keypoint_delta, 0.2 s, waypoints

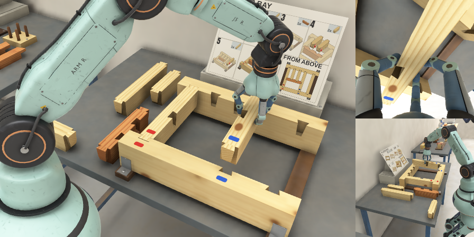R 237 614 792, 1 100 6, 88 2 -48, 43, tips 0 -41 147, 20 14 144, -18 14 144. Base. Camera 823, 2 62 78, 100 -3 0

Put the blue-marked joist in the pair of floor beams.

R503502497515500492488499507t500524493i501485497m500485497 B500500500
